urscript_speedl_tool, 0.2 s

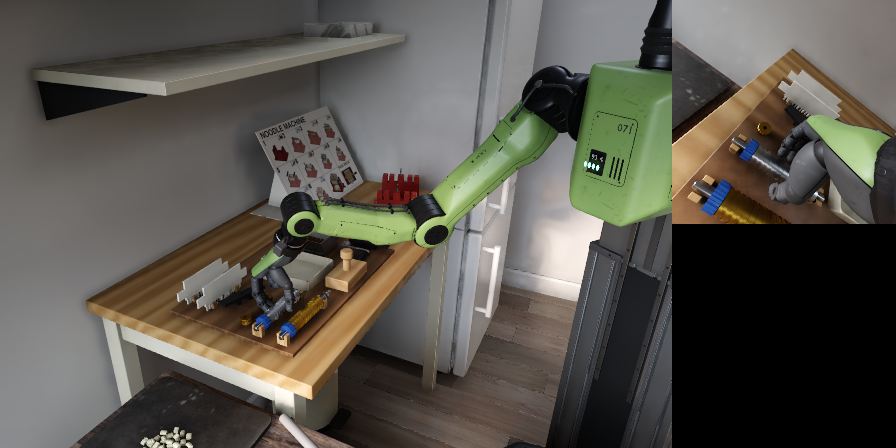R -123 610 936, 22 97 -11, -85 25 46, 39, tips 15 20 124, 23 74 125, 6 75 125, -10 40 66. Base. Camera 1467, 0 41 91, 100 0 0

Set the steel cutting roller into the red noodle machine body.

speedl(in_tool([-0.002, -0.002, 0.006, 0.02, 0.01, -0.01]), a=5)
rq_move(149)
set_thumb([0.000, 0.000, 0.000])
set_index([0.000, 0.000, 0.000])
set_middle([0.000, 0.000, 0.000])
set_ring([0.000, 0.000, 0.000])
set_base([0.000, 0.000, 0.00])
